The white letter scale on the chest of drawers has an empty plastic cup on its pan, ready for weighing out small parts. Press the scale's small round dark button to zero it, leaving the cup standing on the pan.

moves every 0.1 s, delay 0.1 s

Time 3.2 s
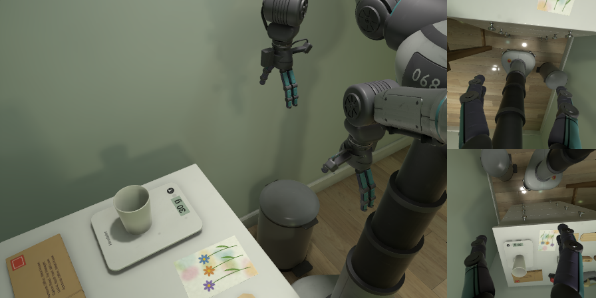C541 R528595404500600500550500414083t500450596i508549597m492549597e549508430 L554612353500600500450500586083t500550596i508451597m492451597e572544307

hold
R493505498498501501500
R481512494494503503500
R469520491491505505500
R461525488488506507500
R458529487487506508500
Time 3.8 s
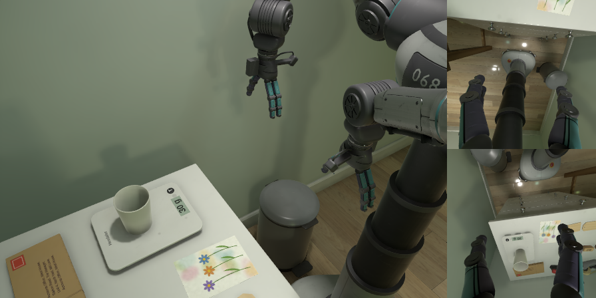C541 R516603400493599488545492411083t500450596i508549597m492549597e539514428 L554612353500600500450500586083t500550596i508451597m492451597e572544307

R457530487487506508500
R458530487486506508500
R458531487486506508500
R459532487486506508500
R460533487487507508500
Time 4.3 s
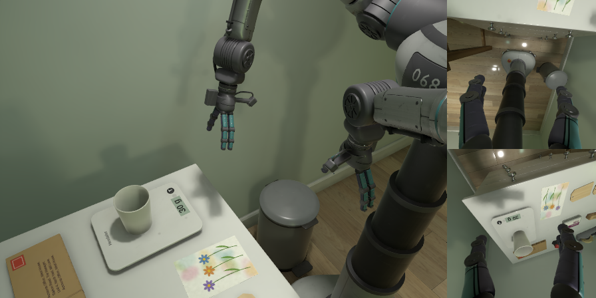C541 R493620393476591465537476410083t500450596i508549597m492549597e524534428 L554612353500600500450500586083t500550596i508451597m492451597e572544307

R462534488487507507500
R466534489488506507500
R470532492489505507500
R477529493490504506500
R481526495492504505500
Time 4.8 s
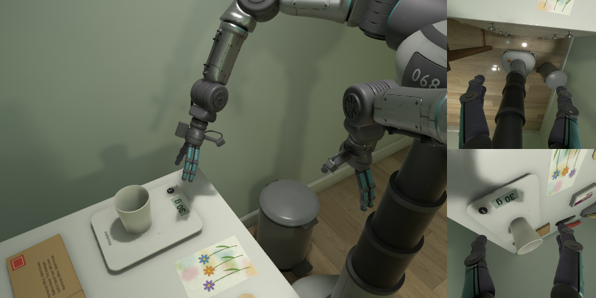C541 R476637387461578450532461414083t500450596i508549597m492549597e521563434 L554612353500600500450500586083t500550596i508451597m492451597e572544307

R486524496493504504500e510547503
R491523497493503503500e511540499
R496517499495502502500e509529498
R499508500
hold
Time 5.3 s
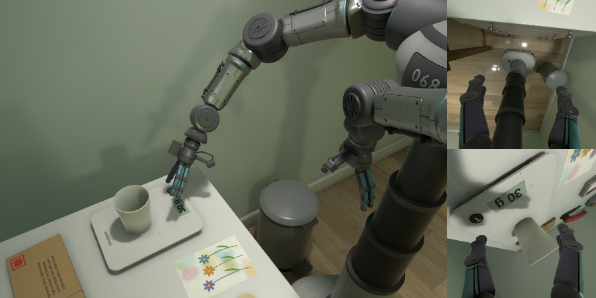C541 R471647387455571446530455416083t500450596i508549597m492549597e525581434 L554612353500600500450500586083t500550596i508451597m492451597e572544307

hold
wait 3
R501499499
hold
hold
hold
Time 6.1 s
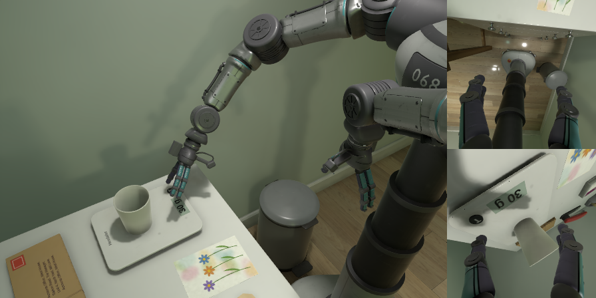C541 R471647386455571446530455416083t500450596i508549597m492549597e525581434 L554612353500600500450500586083t500550596i508451597m492451597e572544307

R501506499
R502513499
R502515499
R501513500
R500510500
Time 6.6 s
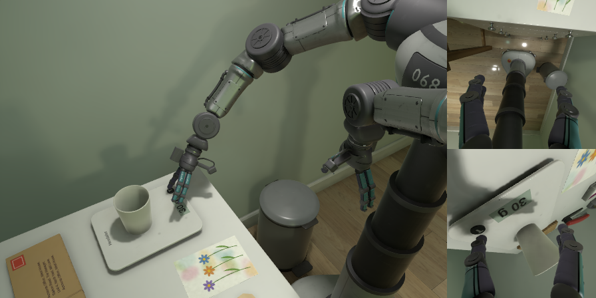C541 R471652386455571446530455416083t500450596i508549597m492549597e527587431 L554612353500600500450500586083t500550596i508451597m492451597e572544307

R500507500
R501504500
hold
R501504499499500499500
Rt500498499
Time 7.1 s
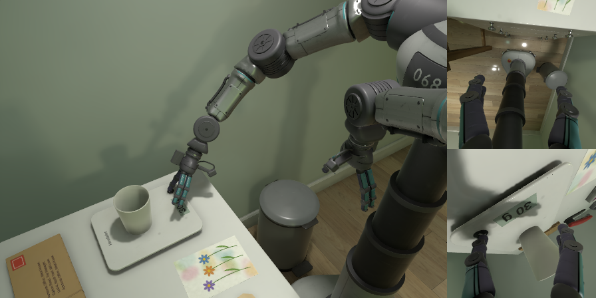C541 R471654386454571447530456415083t500452597i508549597m492549597e528588431 L554612353500600500450500586083t500550596i508451597m492451597e572544307

Rt500497499
R501501498
R501490498t500496498
R502476498t500495498
R505465500t500498499
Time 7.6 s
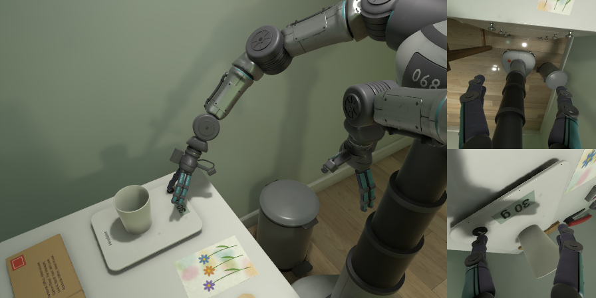C541 R471649386455571446530455416083t500449596i508549597m492549597e526583433 L553612353500600500450500586083t500550596i508451597m492451597e572544307

R509460502499500500500
R512459505t500502501
R513459507
R515461509
R517464510
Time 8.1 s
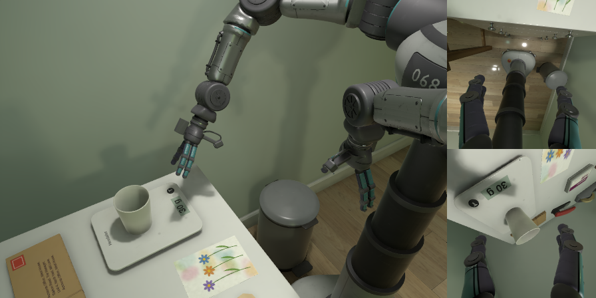C541 R477628388455571446530455416083t500450596i508549597m492549597e522556438 L554612353500600500450500586083t500550596i508451597m492451597e572544307

R515471509
R512479507500500500500
R508487504
hold
hold
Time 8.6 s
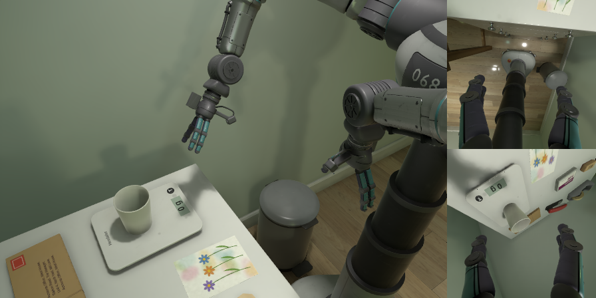C541 R483618391455571446530454416083t500450596i508549597m492549597e526545441 L554612353500600500450500586083t500550596i508451597m492451597e572544307

R500500500
hold
hold
hold
hold
